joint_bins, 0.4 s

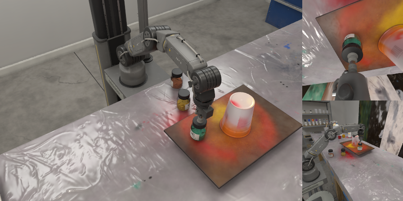R joints -4 43 -16 47 11 91 -8, 657 -34 1051, 0 0 -100, 0 100 0, 40. Torso joints 401. Base. Camera 1139 -510 1812, -62 35 -70, 53 85 -4

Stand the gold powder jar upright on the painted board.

118 100 127 158 123 126 131 255 128 128 128 128
